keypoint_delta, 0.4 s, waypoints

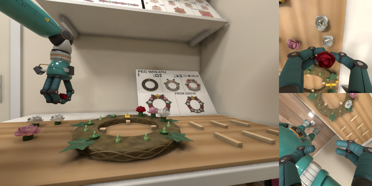R 108 -188 135, 0 100 -1, 59 1 81, 49, tips 0 -33 130, 12 32 131, -12 32 131. L -277 38 369, 0 100 0, -5 0 100, 8, tips 0 16 130, 12 -8 131, -12 -8 131. Base. Head -9 0. Camera 980, 0 0 100, 100 0 0

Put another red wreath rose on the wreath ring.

R500500500497500496502500504t500500500i500500500m500501500 L651499528490500492511500507t500498500i500501500m500501500 B500500500
